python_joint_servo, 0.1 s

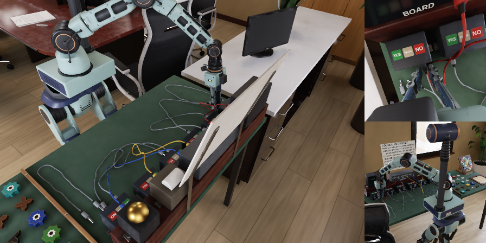R joints -48 59 -18 72 14 43 31, 564 374 50, 17 0 -99, -1 -100 0, 23. Torso joints 384. Base. Camera 1016 -535 833, -43 60 -67, 79 61 3
arm.servo_j([-0.840, 1.032, -0.320, 1.254, 0.236, 0.759, 0.542])
arm.gripper.move(0.023)
torso.move(0.384)
base.move(0.000, 0.000, 0.000)

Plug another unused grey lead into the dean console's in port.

arm.servo_j([-0.843, 1.028, -0.322, 1.260, 0.235, 0.758, 0.544])
